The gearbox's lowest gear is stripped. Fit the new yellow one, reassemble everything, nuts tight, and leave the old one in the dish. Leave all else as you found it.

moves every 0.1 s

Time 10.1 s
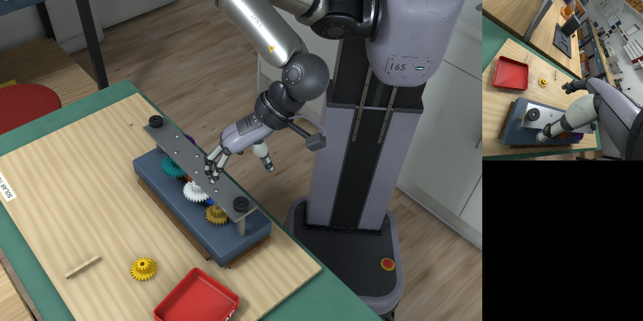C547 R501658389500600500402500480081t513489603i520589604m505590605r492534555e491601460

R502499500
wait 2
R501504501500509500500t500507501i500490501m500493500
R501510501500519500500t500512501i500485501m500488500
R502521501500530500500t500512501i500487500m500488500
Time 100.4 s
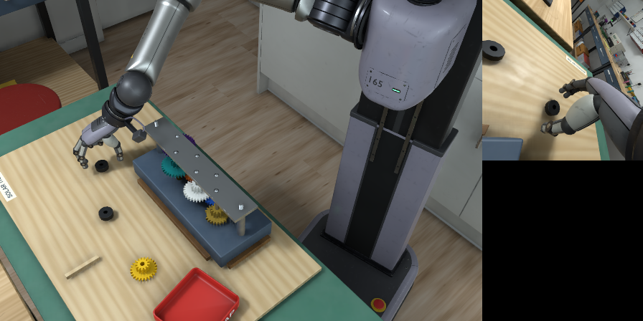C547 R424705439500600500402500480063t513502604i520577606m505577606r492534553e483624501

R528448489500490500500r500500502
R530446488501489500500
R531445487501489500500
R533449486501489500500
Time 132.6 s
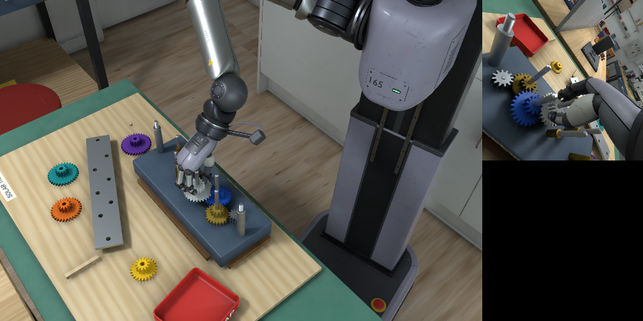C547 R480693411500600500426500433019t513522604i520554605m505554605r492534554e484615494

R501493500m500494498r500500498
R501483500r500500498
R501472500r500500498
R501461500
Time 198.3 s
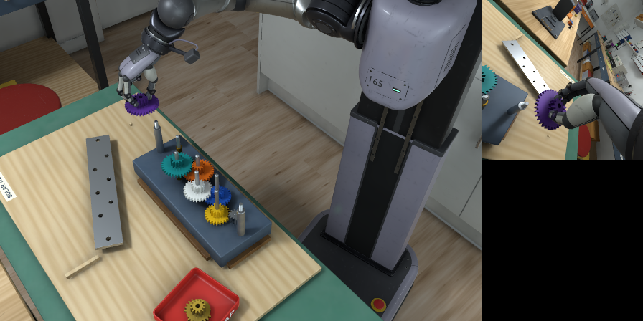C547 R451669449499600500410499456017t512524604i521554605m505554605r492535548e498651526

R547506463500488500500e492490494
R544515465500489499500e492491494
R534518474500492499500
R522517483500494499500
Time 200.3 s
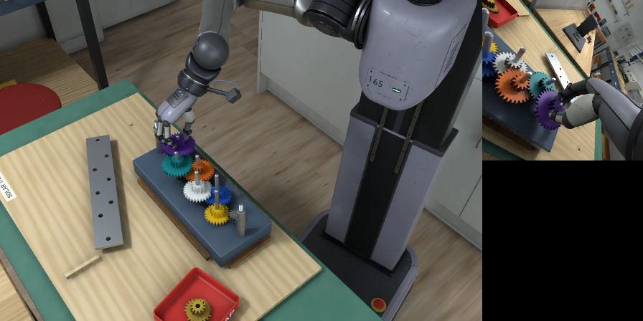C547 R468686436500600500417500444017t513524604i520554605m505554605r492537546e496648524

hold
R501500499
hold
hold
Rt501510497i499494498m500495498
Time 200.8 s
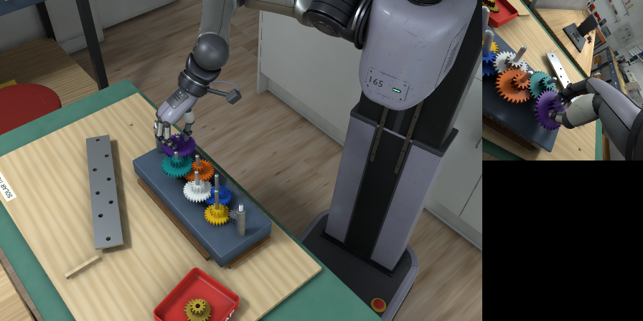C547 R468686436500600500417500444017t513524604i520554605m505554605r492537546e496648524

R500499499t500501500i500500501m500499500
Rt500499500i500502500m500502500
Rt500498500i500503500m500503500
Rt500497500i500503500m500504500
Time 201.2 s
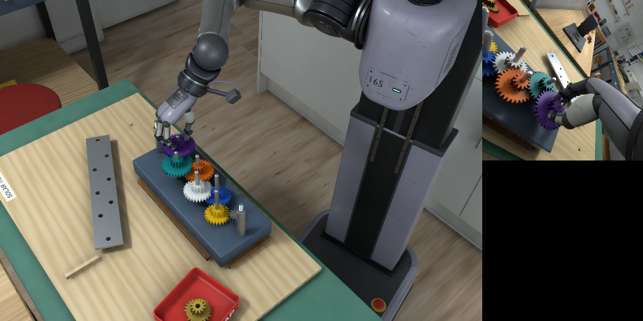C547 R468686436500600500417500444022t513521604i521556606m505555605r492537546e496648524

R501498499t500493500i499508500m500508500r500499502
R500488499501502500500t500485500i499516499m500516500r500498505
R496477498500503500500t499481500i500520499m500520500r500498506
R484468494500506500500r500498505
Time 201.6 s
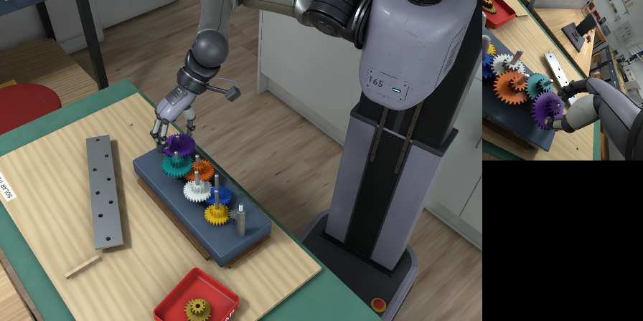C547 R468683436500600500417500445051t513508605i520572605m505571606r492535551e496647524

R471468489500508500500i500507500r500499504
R460484486500510500500
R455505484500510501500r500500502
R454524484500510501500
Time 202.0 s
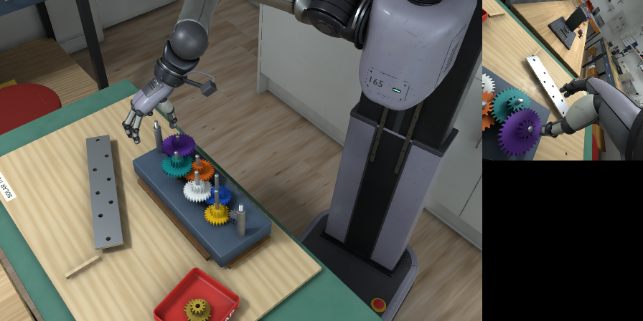C547 R455677431500600500411500454067t512500604i520579605m505579605r492534555e490635517

R456535485500510501500
R458540486500510500500
R460541486500509501500
R462539487500509501500
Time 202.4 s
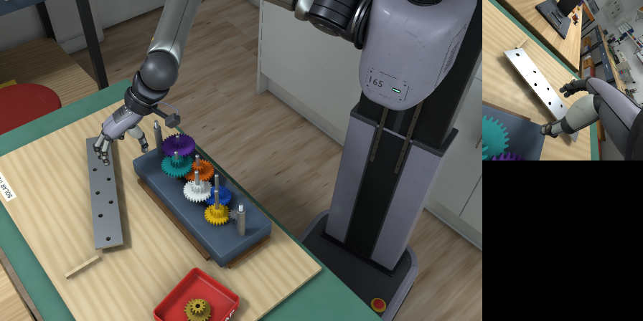C547 R440690426501600501406501465067t512500604i520579605m505579605r492534555e484623503

R465536487499508501500
R471530489499507501500
R478524492499505500500
R487514496500503500500
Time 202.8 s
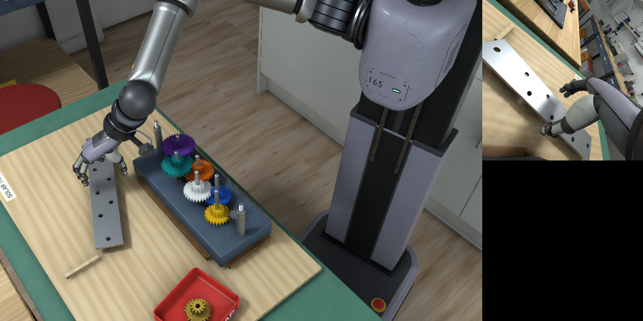C547 R429701422500600500404500474067t512500604i520579605m505579605r492534555e481622489

hold
R499501500500501501500
hold
hold
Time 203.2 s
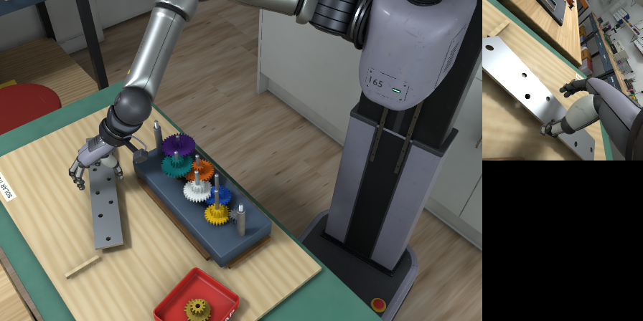C547 R427703422500600500403500475067t512500604i520579605m505579605r492534555e481622487

hold
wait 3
R502499501
hold
hold
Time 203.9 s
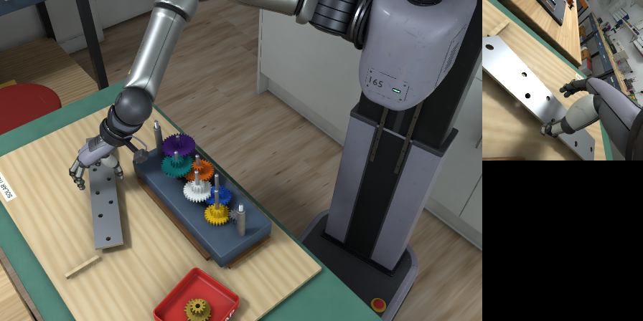C547 R427703422500600500403500475067t512500604i520579605m505579605r492534555e481622487

hold
hold
R501508500500499500500t500505500i500496500m500495500
R501516500
R501516500t500505500i500496500m500495500
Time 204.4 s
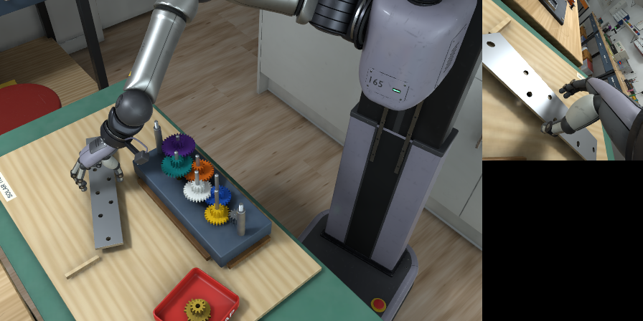C547 R427705422500600500403500475060t512503604i520576605m505575605r492534555e481623486

Rt500505500i500496500m500495500
Rt500505500i500495500m500495500
Rt500505500m500495500
Rt500499500i500495500m501500500
Rt500505500i500498500m500497500
R502499500t501517498i499493499m500492498r500500498
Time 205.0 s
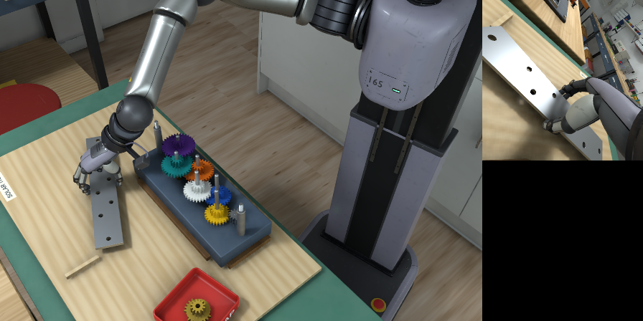C547 R427708422500600500403500475051t512507605i520571605m505571605r492534555e481624485

Rt502528495i499488499m499487497
Rt502529494i499486498m500486496r500500497
R501498500t502530493i499484498m500484496
R501496500r500500498
R501492500r500500498
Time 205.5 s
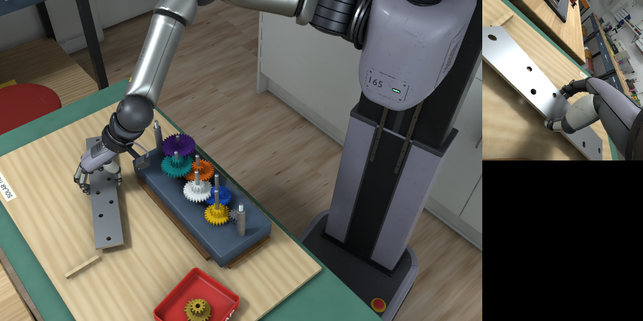C547 R427708422500600500403500475048t512509604i520570605m506570605r492534552e481624485

R503481499500498500500r500500498
R508470499500496500500
R523460497500492500500r500500498e505492527
R539457496500490500500
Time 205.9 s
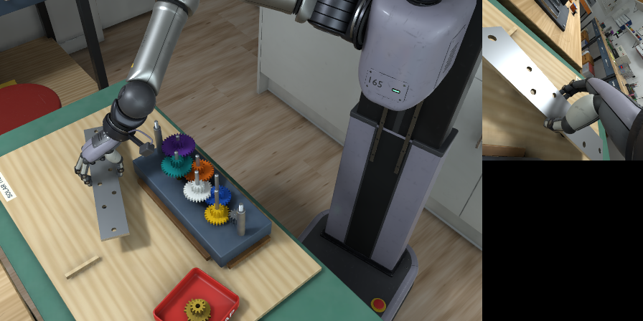C547 R431698422500600500405500469048t512509604i520570605m506570605r492534549e482621490

R550455494500488500500
R554455494500488500500t503530493r500501499
R554455493500488500500
R555456493500488500500
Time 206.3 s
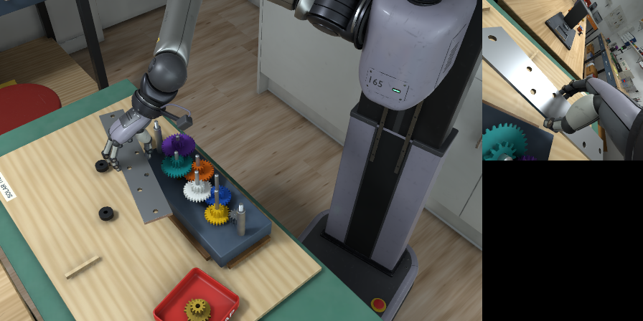C547 R449682420500600500410500456048t513509604i520570605m506570605r492535548e484620502

R557462493500487500500r500501499
R560471493501487500500
R560484493501488500500
R557495493501490500500
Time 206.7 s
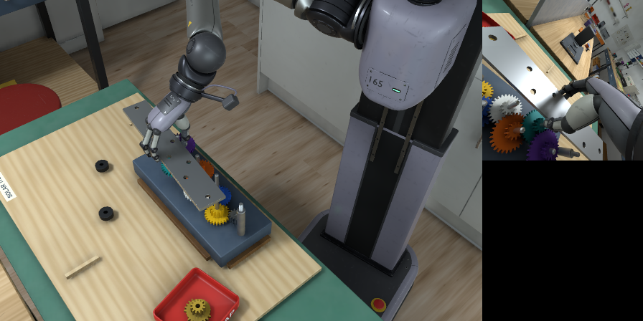C547 R469674417499600500418499443048t513509604i520570605m506570605r492535547e486619506

R544503494500492499500
R530507496500494499500
R515505498500496499500
hold
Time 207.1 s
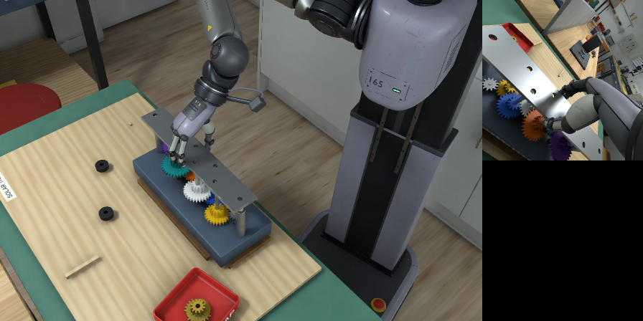C547 R479676416500600500422500437048t513509604i520570605m506570605r492535547e486618505

hold
R502499499
hold
hold
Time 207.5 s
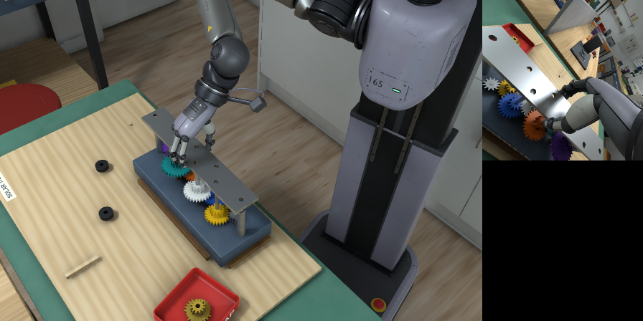C547 R479676416500600500422500437048t513509604i520570605m506570605r492535547e486618505

R501498500
hold
R501499500
R501500501
R501501501
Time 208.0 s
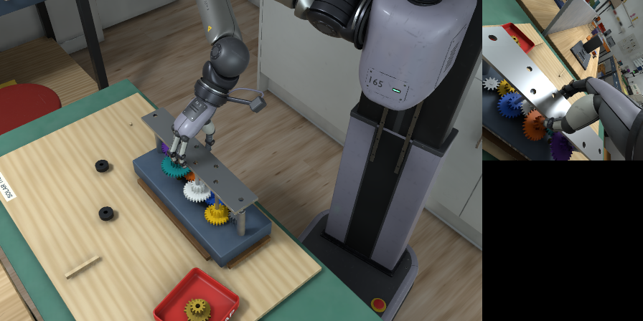C547 R479676416500600500422500437048t513509604i520570605m506570605r492535547e486618505

R501503500
R501505500
R501506500
R501507500
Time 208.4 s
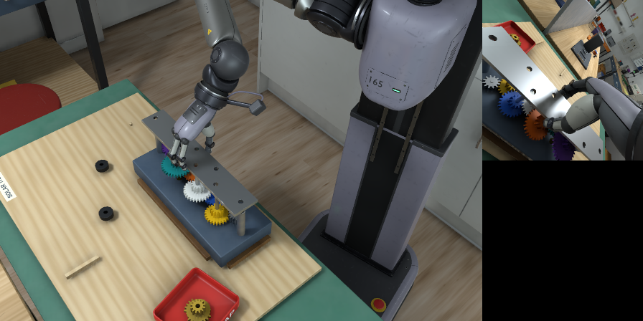C547 R479678416500600500422500437048t513509604i520570605m506570605r492535547e486619505

R501508500
R501509500e498507500
R501510499e498506499
R501508500e499504499
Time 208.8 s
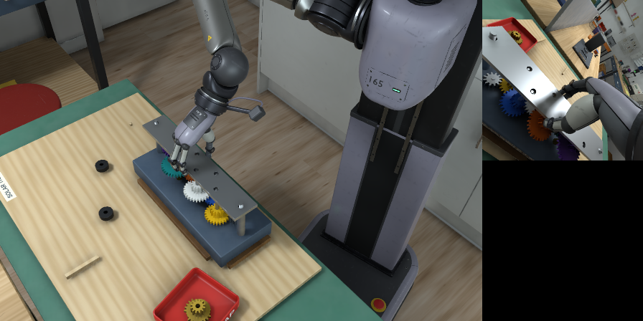C547 R479682416500600500422500437048t513509604i520570605m506570605r492535547e485620504

hold
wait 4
Rt500515498i500492500m499492499
Rt501500500i500499500m500499500
Rt500499500i500501500m500501500
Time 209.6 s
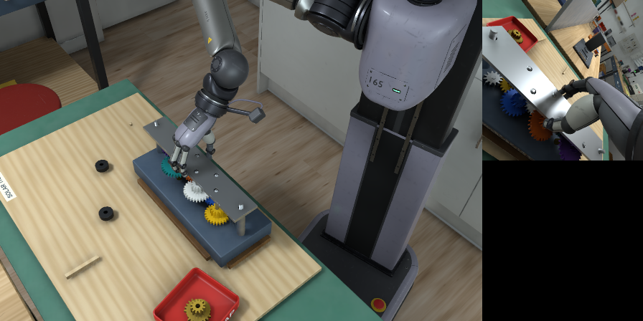C547 R479683416500600500422500437051t513507604i520571605m506571605r492535547e485620504

Rt500498500i500503500m500503500
Rt500497500i500504500m500504500
R501497499t500492500i500508500m500508500r500499502
R501486499500502500500t500493500i500505500m500505500r500499504
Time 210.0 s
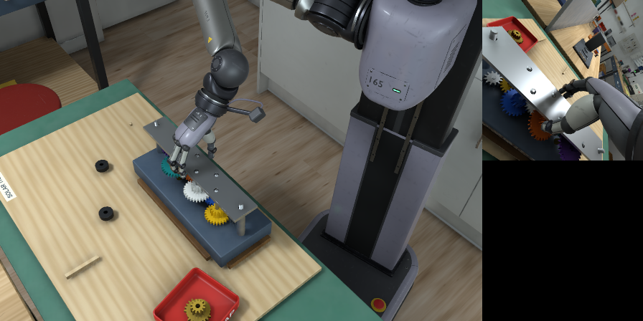C547 R479682416500600500422500437063t513502605i520577605m506577605r492535548e485620504

R497475501500504500500t500496500i500502500m500502500r500499505
R480474509500508500500t499500500r500499505
R460481517500512500500r500500504
R445490523500515500500r500500503
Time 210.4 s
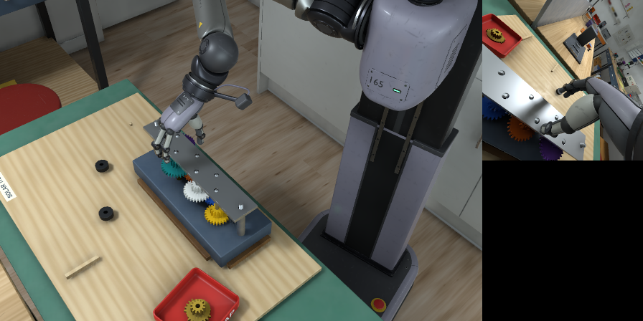C547 R473675419500600500417500444065t513500605i520578605m506578605r492534554e486621508

R439496526500515500500t500501500
R438499526500515501500
R439502526501515501500
R444513524501516501500
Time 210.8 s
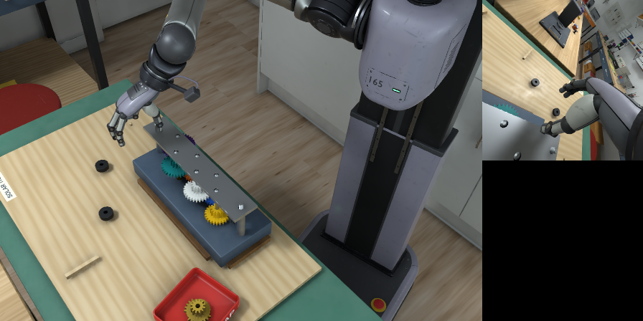C547 R448675429500600500408500462064t512501605i520578605m506578605r492534555e488626512

R449526521501516501500
R456541518500516501500
R462549516500515501500
R467553514500515501500
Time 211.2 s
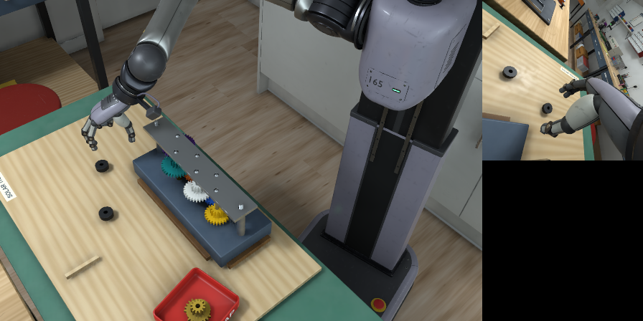C547 R433689436501600500402501480064t512501605i520578605m506578605r492534555e486625508

R470551512500514501500
R476544510500511501500
R481534507499509501500e493505479
R489520504
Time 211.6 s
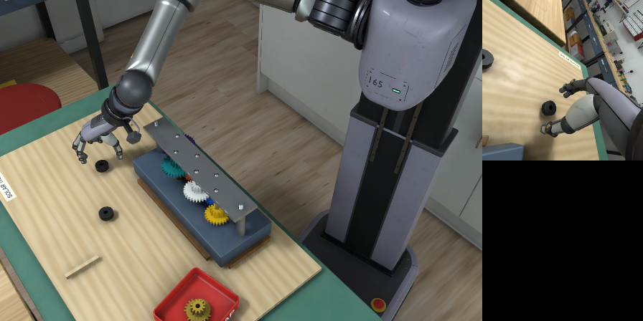C547 R424703439500600501400500493064t512501605i520578605m506578605r492534555e483624499

hold
hold
R502499500500500500500
hold
hold
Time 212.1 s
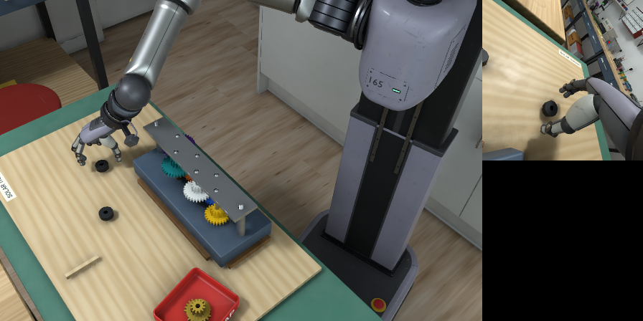C547 R423705440500600500400500495064t512501605i520578605m506578605r492534555e482625498

R501509500t500504500i500496500m500496500
R501518500i500495500m500495500
R501517500t500505500i500495500m500495500
Rt500504500i500495500m500495500
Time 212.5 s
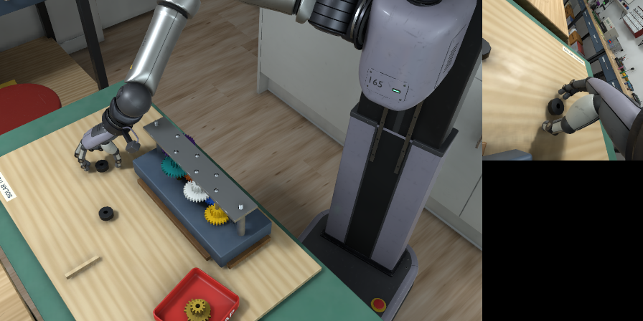C547 R423710440500600500400500495055t513505605i520573605m506573605r492534555e482626495

Rt500504500i500495500m500495500
Rt500504500i500495500m500495500
Rt500504500i500495500m500495500
Rt500504500i500495500m500495500
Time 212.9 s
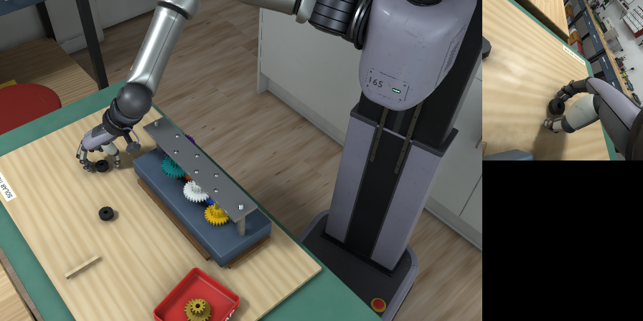C547 R423710440500600500400500495044t513510605i520566605m506566605r492534555e482626495

Rt500504500i500495500m500495500
Rt500504500i500495500m500495500
Rt500504500i500494500m500495500
Rt500504500i500495500m500495500
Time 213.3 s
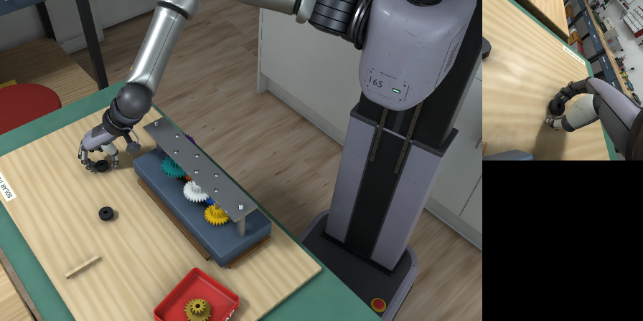C547 R423710440500600500400500495033t513515605i520560605m505560605r492534555e482626495

Rt500505500i500494500m500495500
Rt500505500i500494500m500495500
Rt500505500i500494500m500495500
Rt500500499i500499500m500497500
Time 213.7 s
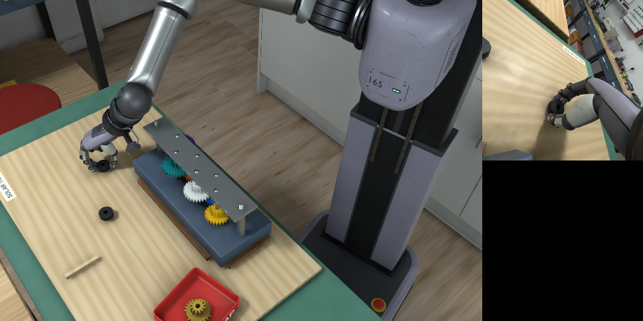C547 R423710440500600500400500495025t513518605i521555606m506556606r492534555e482626495

Rt501511498i499495498m500495498r500500499
Rt502522494i498490497m499491496r500500497
R501497500t503530490i498486495m499488494
R501493500500499500500
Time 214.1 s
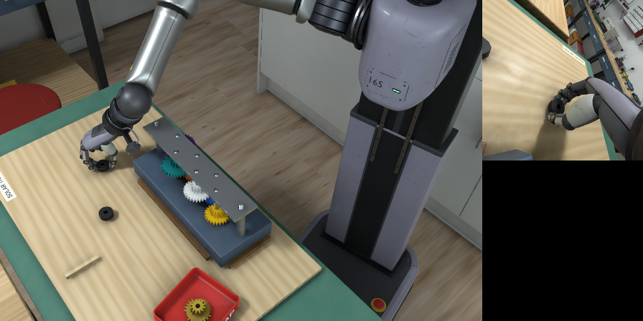C547 R423710440500600500400500495022t513520604i521554605m505554605r492534553e482626495

R502485500500491500500t503528490i497484495m500486494r500500498
R505478500500482500500r500500498
R510473501500472500500r500500498
R515472502501466500500
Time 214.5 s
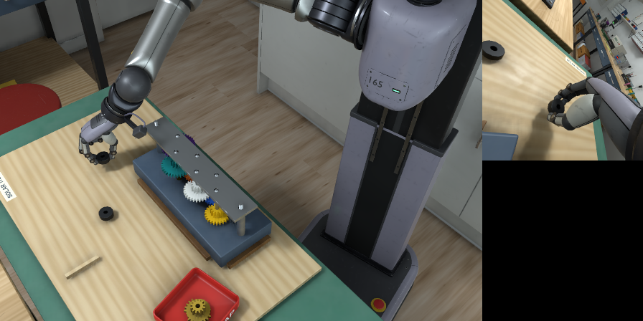C547 R425703440500600500404500472022t513520604i520554606m506554605r492534551e484626503

R519472502500463500500m499487494r500500498
R520473502500462500500
R520473502500461500500
R520473502500461500500r500501498
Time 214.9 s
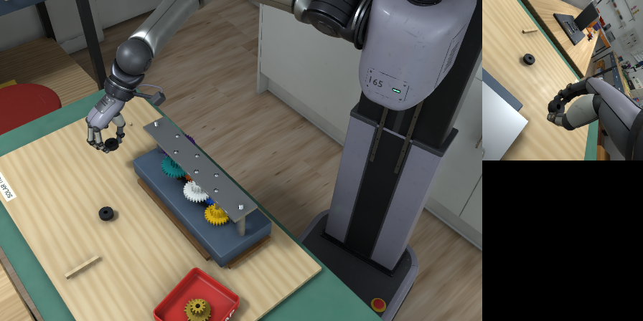C547 R431693441500600500426500432022t513520604i520554606m505554605r492534549e490636517

R520473502500461500500
R520473502500461500500
R520473502501461500500
R520473502500461500500r499501499
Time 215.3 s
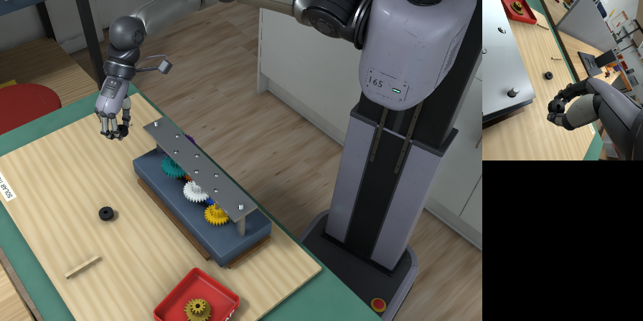C547 R437685442500600500459500409021t513520604i520554606m505554605r492535547e492642520

R520473502500461500500
R520473502500461500500
R523476502501461500500
R527481502501461500500
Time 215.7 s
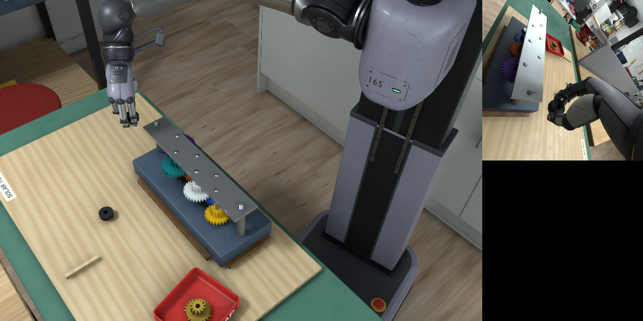C547 R445675443500600500511500401021t513520604i520554606m505554605r491536547e491639519

R530489503501461500500
R531495503500462500500
R525501503500465500500
R518505502500470499500
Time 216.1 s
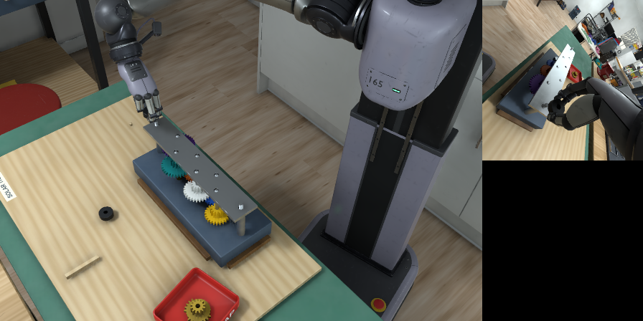C547 R455674444500600500554500416021t513520604i520554606m505554605r491536547e490634517

R510505501500481499500
hold
hold
hold
hold
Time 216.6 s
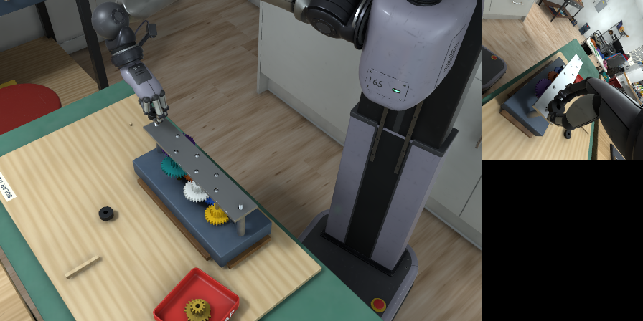C547 R457675444500600500563499422022t513520604i520554606m505554605r491536547e489631515

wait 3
R501500499
hold
hold
R501499499
hold
hold
R502500500
R502502500
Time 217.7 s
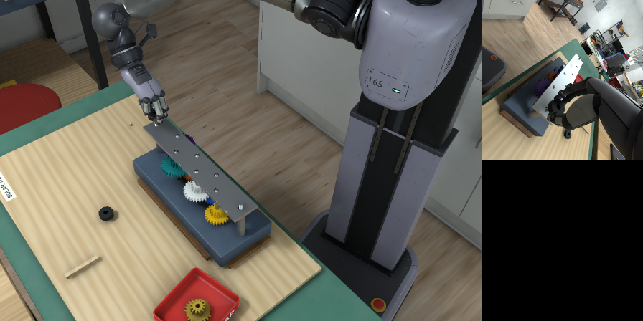C547 R457675444500600500563500422022t513520604i520554606m505554605r491536546e489631515

R502504500
R501506500
R501507499t502528489i497484493m500488495
R501507499
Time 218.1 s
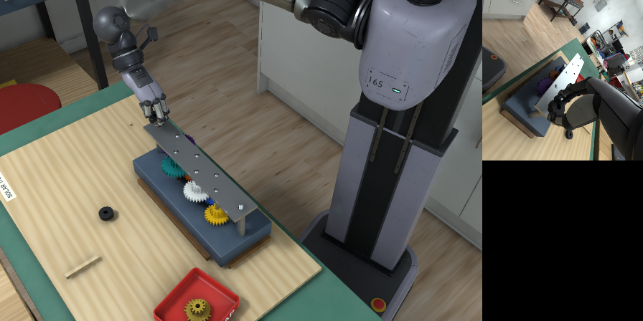C547 R457678444500600500563499422022t512520604i520554606m505554605r491536547e489631515

R501505500501500501500
hold
R501500500
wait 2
R500499501500506500500t503524493i499486496m500489496
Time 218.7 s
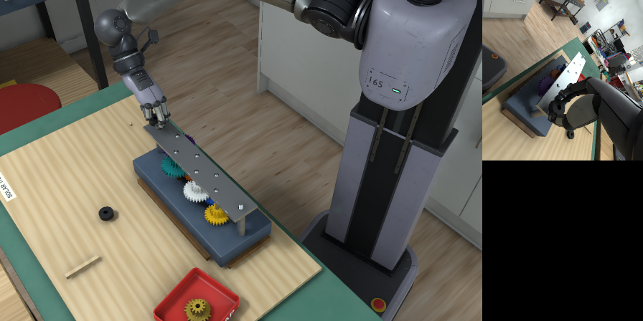C547 R457679444500600500563500422022t511520604i519554605m505555605r491536547e489631515

R500499501500516500500t503521494i499488496m500490496
R500500502500533500500t503519495m500491497
R500500502500548500500t504517496i497489497m499491497e523553526
R500500501500559501500t505515496i497490497
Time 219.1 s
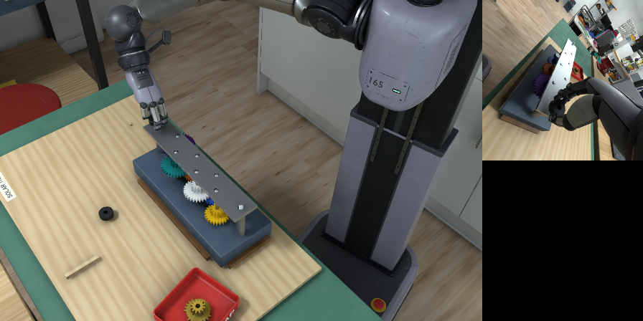C547 R457679444500600500535500406022t510520604i521554605m505556606r491536546e493643521

R500500502500564501500i498490497m500491497
R500500502500565501500t504514497
R501500502499565500500t504513497m500492497e517517512
R501500502499565500500i498490497
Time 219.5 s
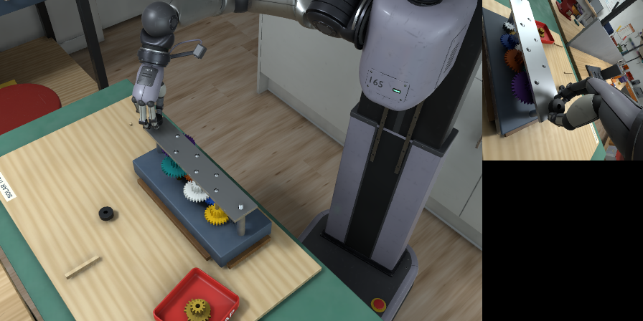C547 R456679444500600501460501408022t512521604i521555606m506556606r491536546e501653527

R502500502499565501500i498489497
R502500501500564501500
R502500501500564501500t502512497
R502500500500564501500
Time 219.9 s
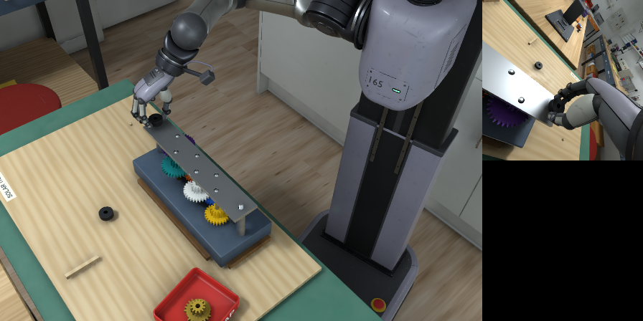C547 R456679444501600500407501463022t513521604i521555606m505556606r491536546e497648525

R502500500500565501500
R502500501500565501500
R502499501501565501500
R502499500501565500500
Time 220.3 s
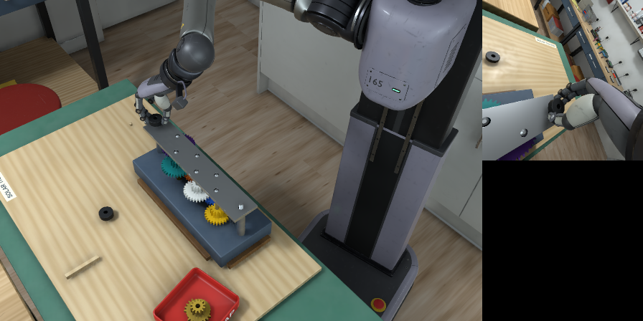C547 R456679444500600499408501539022t513520604i521555606m505555605r491536546e487627510

R503500499501564500500e489456444
R503500499501563500500e495461444
R503500499501560501500e501463449
R502499499500543501500e503474464
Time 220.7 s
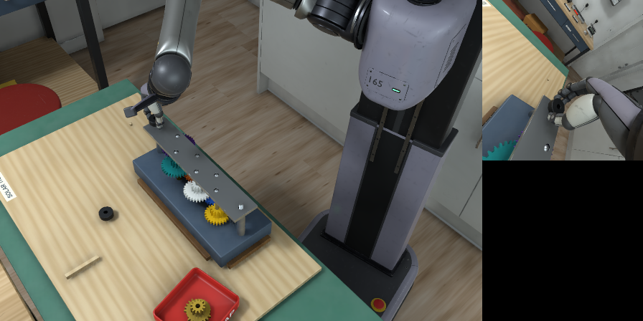C547 R456679444500600500460500592022t513520604i521554606m505555605r491536546e484612491

hold
hold
hold
hold
R502499499500498500500t501510498i498492498m500495499
